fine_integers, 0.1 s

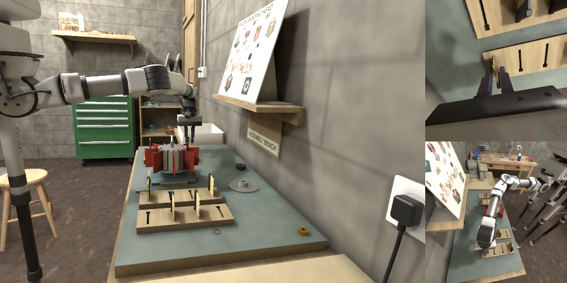R 724 418 88, 0 0 -100, -100 -7 0, 17. Base. Camera 632 -762 377, 17 96 -24, 99 -16 3
72392,41777,8763,22992,-21403,0,1690,0,0,0

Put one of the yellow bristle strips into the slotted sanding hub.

72422,41700,8592,23005,-21420,-51,0,-11,2,0
